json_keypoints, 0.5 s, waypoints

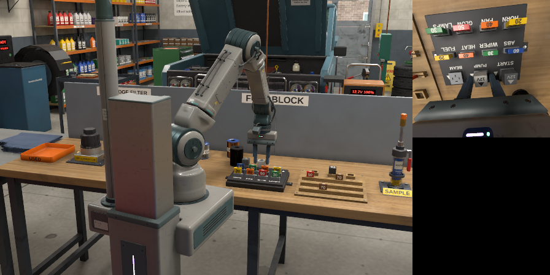R 553 -86 59, -1 0 -100, -15 99 0, 38. Base. Camera -1037 -627 615, 86 43 -27, 44 -90 0
{"arm": {"points": [553.7, -85.8, 178.9, 557.0, -114.8, 59.0, 548.3, -57.9, 58.8]}, "base": [0.0, 0.0, 0.000]}

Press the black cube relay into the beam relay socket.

{"arm": {"points": [562.8, -104.8, 221.5, 557.0, -134.0, 101.7, 558.2, -76.5, 101.5]}, "base": [-0.1, 0.0, 0.000]}
